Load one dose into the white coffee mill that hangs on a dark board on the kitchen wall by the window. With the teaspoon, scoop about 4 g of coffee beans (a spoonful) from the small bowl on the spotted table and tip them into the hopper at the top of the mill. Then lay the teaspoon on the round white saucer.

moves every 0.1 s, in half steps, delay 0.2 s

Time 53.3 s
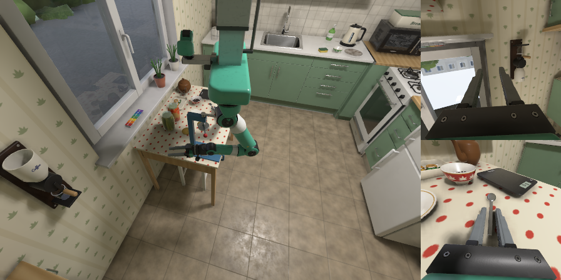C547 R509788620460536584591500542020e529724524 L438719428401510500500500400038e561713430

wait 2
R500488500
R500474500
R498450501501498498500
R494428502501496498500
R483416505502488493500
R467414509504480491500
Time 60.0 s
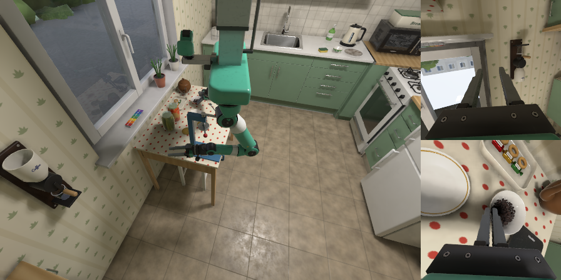C547 R471780627444580521478461590004e522718557 L438719428401510500500500400038e561713430

R530502475
R524504481
R515506487
R507506494
hold
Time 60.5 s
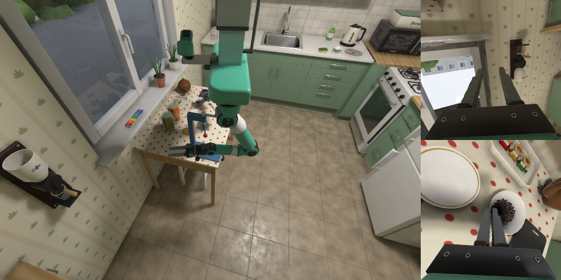C547 R477780622444580521479461590004e525720551 L438719428401510500500500400038e561713430

R500504500500500500522
hold
hold
hold
hold
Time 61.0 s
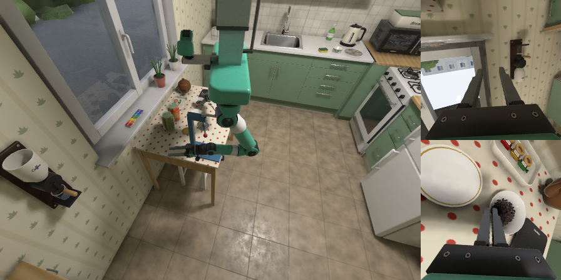C547 R478780621443580521479461590004e525720550 L438719428401510500500500400038e561713430

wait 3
R501492496
R502482493500500500497
R504466484501502502500
R507452479499504504500
R508446477499510513500
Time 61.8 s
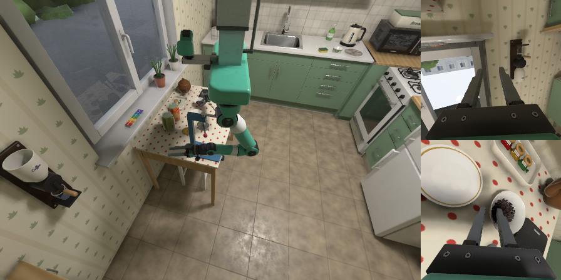C547 R478780621444580521479461590025e525721550 L438719428401510500500500400038e561713430

R508448477500516521500
R511462480499528532500
R515474485498538542500
R521486494495548549500
R529490498497554553500
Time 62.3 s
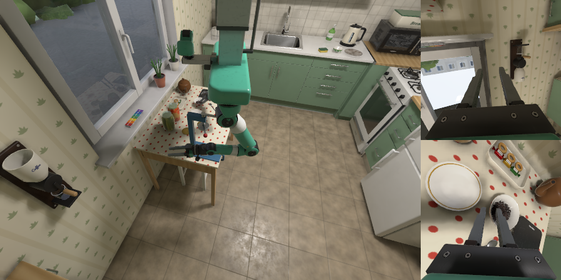C547 R479772618440576524486460591023e527723542 L438719428401510500500500400038e561713430

R538494503494560552500
R549496505495562549500
R559496504493566548500
R570498503494566545500
R579502500492568544500
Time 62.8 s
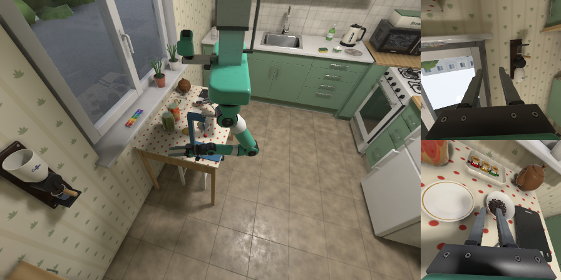C547 R485769617430555546531466589023e529724529 L438719428401510500500500400038e561713430

R586506496491568540500
R591514490490568538500
R590522487491564534500
R579532486491556527500
R565538486493546521500
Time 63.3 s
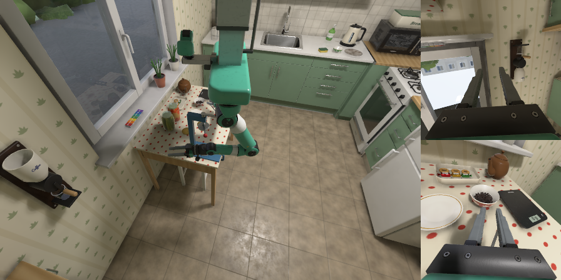C547 R499769617442540571573485567023e527723516 L438719428401510500500500400038e561713430

R545538489494532514500
R527534492
hold
R506512498501504502500
hold
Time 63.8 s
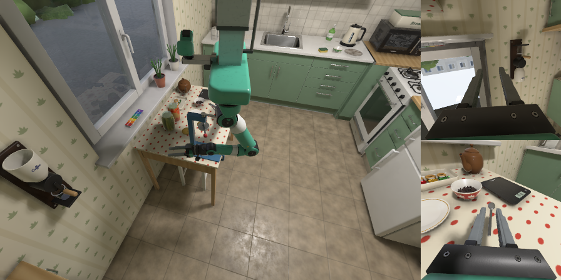C547 R511775614459536584590499544023e525722511 L438719428401510500500500400038e561713430

hold
hold
hold
R497508505
R495516510
R491530519
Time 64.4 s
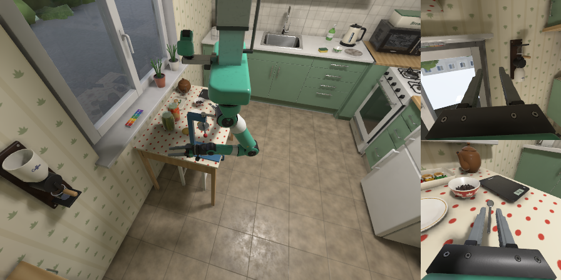C547 R512777614461536585591500542023e525722511 L438719428401510500500500400038e561713430

R487540527498500501500
R485548527
R486548525
R490542517
R496534509
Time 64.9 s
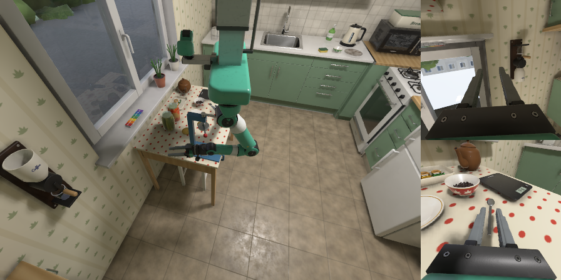C547 R510781617460535585591500542023e527723517 L438719428401510500500500400038e561713430

R499526504
R500518500
R500512500
hold
hold
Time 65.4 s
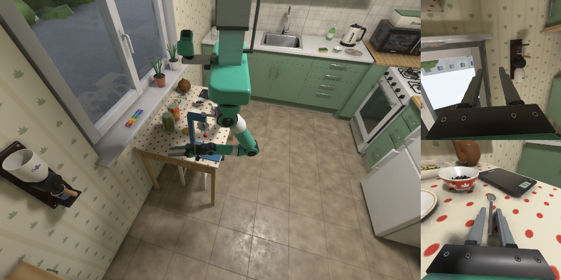C547 R509788619460536585591500542023e529724524 L438719428401510500500500400038e561713430

R500508500498498499477
hold
hold
R500508500498500499500
R498508499
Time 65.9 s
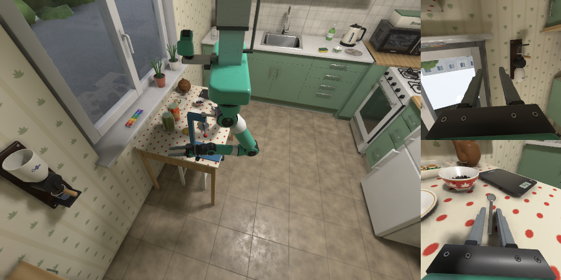C547 R509788619460535585591500543023e529724524 L438719428401510500500500400038e561713430

hold
hold
hold
R500494500
R500480500500500500500
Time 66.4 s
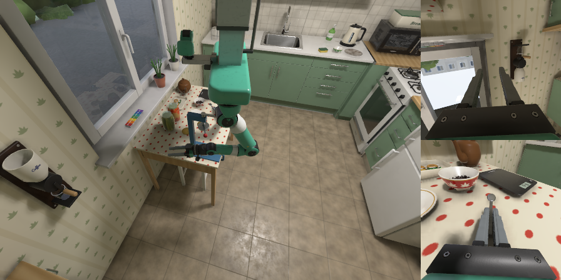C547 R509788620460535585590500543008e529724524 L438719428401510500500500400038e561713430

R498458501500498500500
R495434504
R485416506500490500500
R473402508500484500500
R455400511497472497500
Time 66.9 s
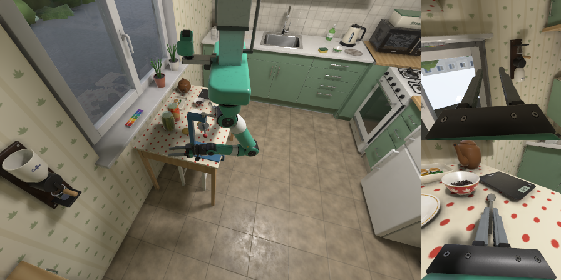C547 R508782620459536584590500544008e528724521 L438719428401510500500500400038e561713430

R441406511494462493500
R432424509488450487500
R431442505482444480500
R442466500474446474500
R458482498468452470500
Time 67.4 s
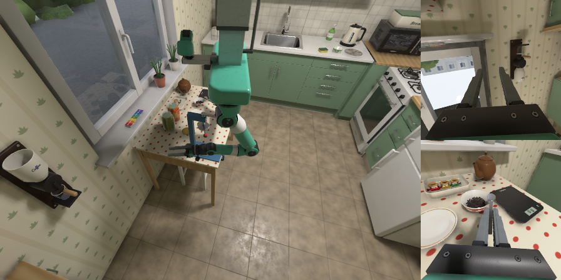C547 R499765622444540573579498562008e528723518 L438719428401510500500500400038e561713430

R477498494468462470500
R492506494471472471500
R503510495479482477500
R505512496485488484500
R506510498491494490500
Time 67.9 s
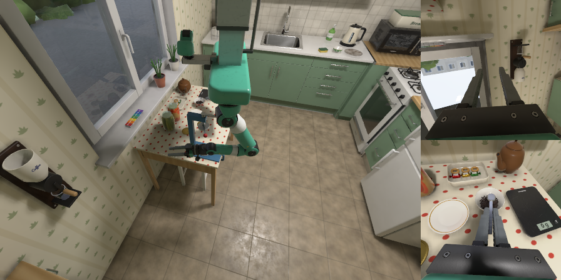C547 R492762621436560548560499580008e529724531 L438719428401510500500500400038e561713430

hold
R502502499
hold
hold
R496504499495502497500
R491510498488504493500
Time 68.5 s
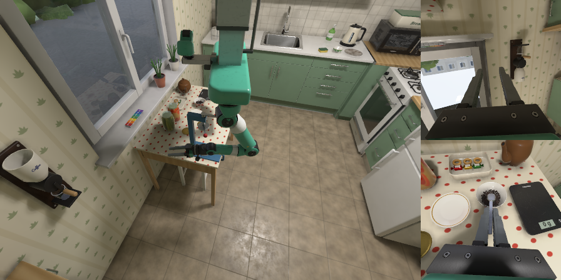C547 R493764621439568540555500583008e529724536 L438719428401510500500500400038e561713430

R484516496475508486500
R482522495468512482500
R480524495461516480500
R480526497459518481500
R482522501458522483500
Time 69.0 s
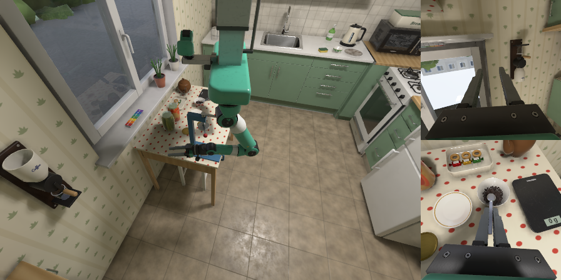C547 R491766620445576534559506581008e529723538 L438719428401510500500500400038e561713430

R483520505459522487500
R484516509464522490500
R484516511473516493500
R485516513491506496500
R485516513511492501500
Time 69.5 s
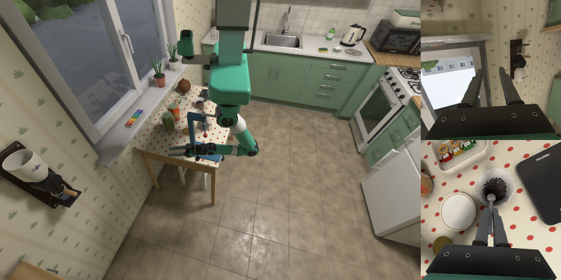C547 R488770621456588519570520569008e526721549 L438719428401510500500500400038e561713430

R487516512526484505500
R487516514537478506500
R491512513541476507500
R494508514543478506500
R500498508540482507500
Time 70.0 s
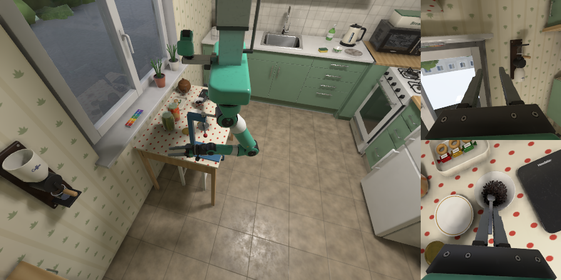C547 R485773623454585524566514574008e525721550 L438719428401510500500500400038e561713430

R507490504534486509500
R510482499524492510500
R512482499515496508500
R508486500508498506500
hold
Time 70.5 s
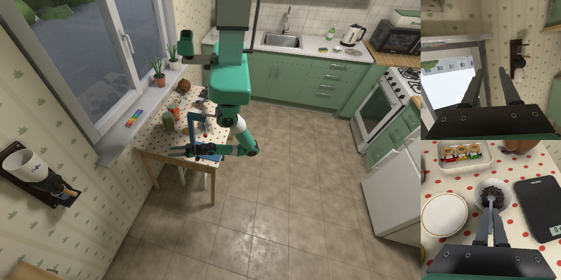C547 R485773624447576538557500582008e527723542 L438719428401510500500500400038e561713430

R502498499
hold
hold
hold
hold
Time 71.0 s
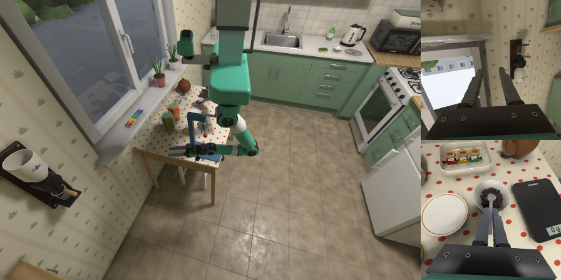C547 R486771624445574539557499582008e528723540 L438719428401510500500500400038e561713430

hold
hold
hold
R507498502493502498500
R513494502484506496500
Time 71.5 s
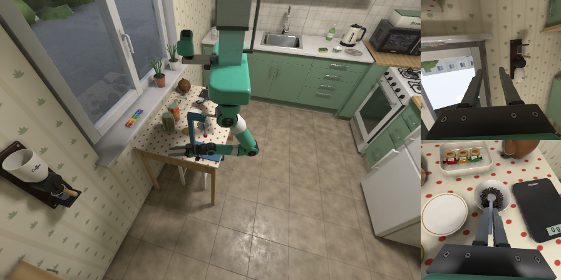C547 R486771624445574539557499582008e528723540 L438719428401510500500500400038e561713430

R524490505473510493500
R533488507464516490500
R529492508457520489500
R519498509455522488500
R505506509455524490500
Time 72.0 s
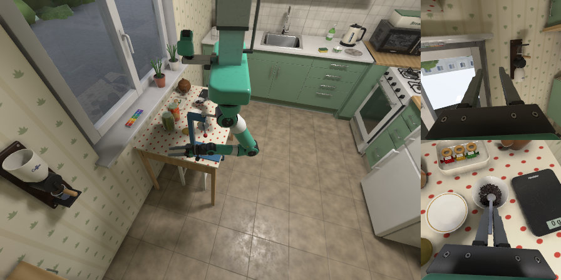C547 R489770625448579533560506580008e528722545 L438719428401510500500500400038e561713430

R495510510462522490500
R486514510478512496500
R482516509499500498500
R479516508520488503500
R478516504533480505500
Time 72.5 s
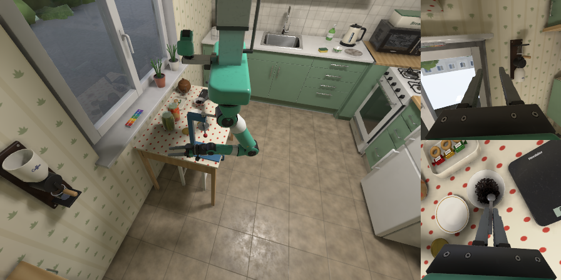C547 R490771627457589518571521567008e525718557 L438719428401510500500500400038e561713430

R480514502541476507500
R481508499546476508500
R488500495542480509500
R497490490536484508500
R506482486
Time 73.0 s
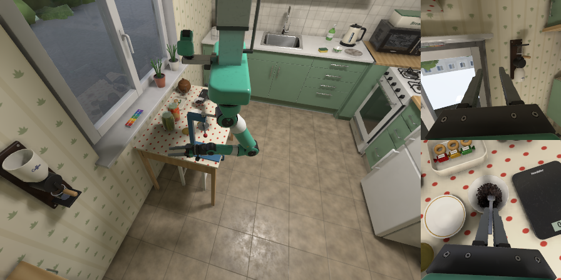C547 R486774628451582530562508578008e526720551 L438719428401510500500500400038e561713430

R514478483509496504500
R521478479493504498500
R524480481478510496500
R520486484467516493500
R514494490459520493500
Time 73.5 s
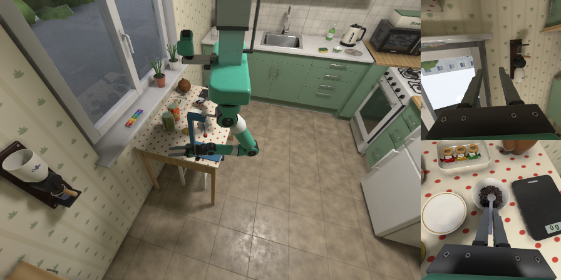C547 R488771625448577536558501581008e527722543 L438719428401510500500500400038e561713430

R503502497454524492500
R497508503454526492500
R491512507462522492500
R488514510474516495500
R486514508491506496500
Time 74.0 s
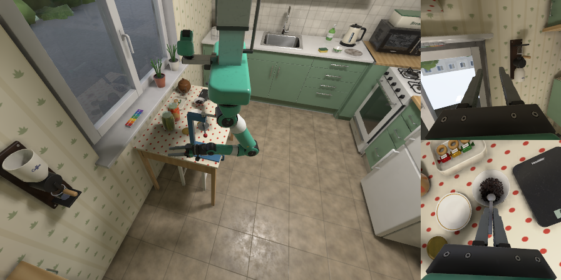C547 R490770623455586522568517572008e526720550 L438719428401510500500500400038e561713430

R484514509506496500500
R484514509521486502500
R484514509531480506500
R484512509537478506500
R486510508541478507500
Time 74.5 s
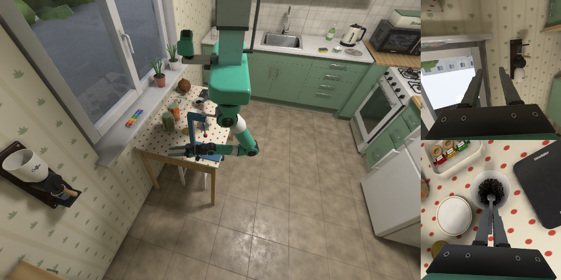C547 R487772625457588518571520568008e525719555 L438719428401510500500500400038e561713430

R488508508543480511500
R491506505544482514500
R499510498540486524500
R509512493538492531500
R514514490534498538500
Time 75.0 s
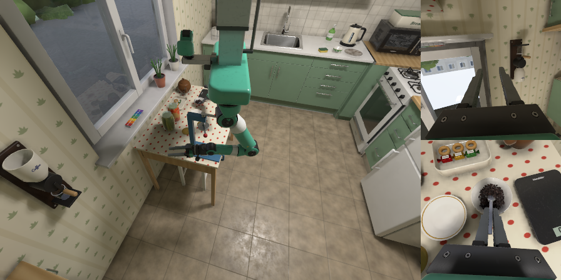C547 R484775626448578534559504581008e526721547 L438719428401510500500500400038e561713430

R518516489531500541500
R518516491528502538500
R515512494522502531500
R510510497514502519500
hold
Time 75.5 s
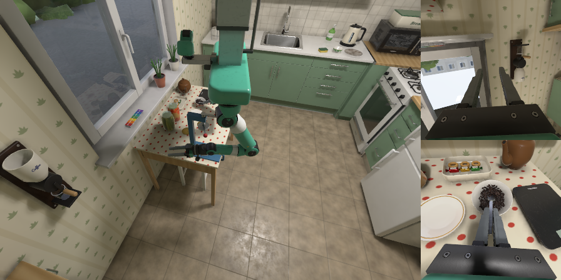C547 R487777625431554547556500583008e529723539 L438719428401510500500500400038e561713430

R500502500503500503500
hold
hold
hold
hold
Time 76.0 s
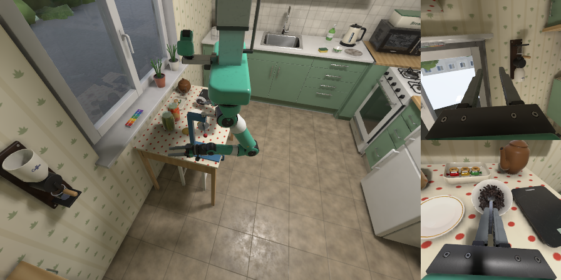C547 R487778624428548550557500582008e530723538 L438719428401510500500500400038e561713430

hold
hold
hold
hold
hold
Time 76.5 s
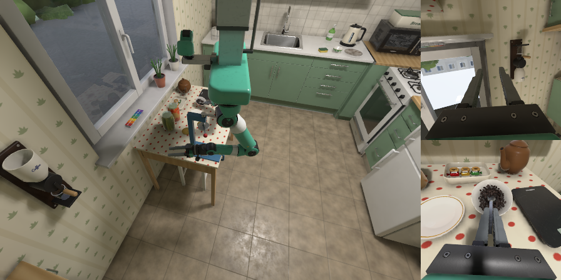C547 R487778624428548550557500582008e530723538 L438719428401510500500500400038e561713430

hold
R500500500502500501500
R500500500504500505500
R502500499507500509500
R502500499508500512500
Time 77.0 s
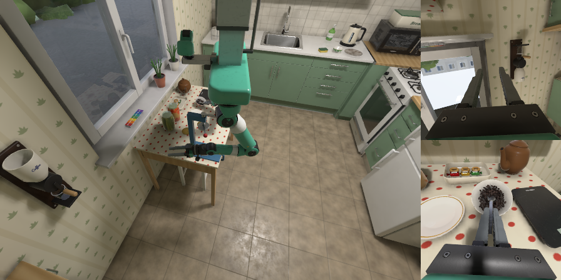C547 R487778624428548550557500582008e530723538 L438719428401510500500500400038e561713430

R502500499508500512500
R502500499508500514500
R502498499508500512500
R504498499507500510500
R502498499507500509500
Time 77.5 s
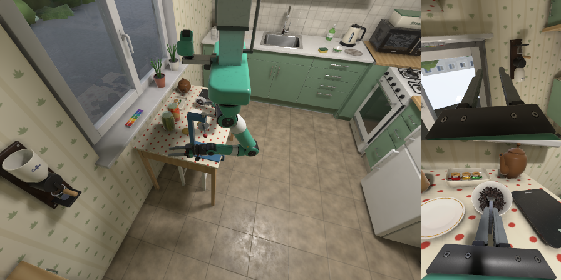C547 R488778624424539552557500582008e530723540 L438719428401510500500500400038e561713430

R502498499507500509500
R500496500
R498494501504500505500
R497492503
R495492504
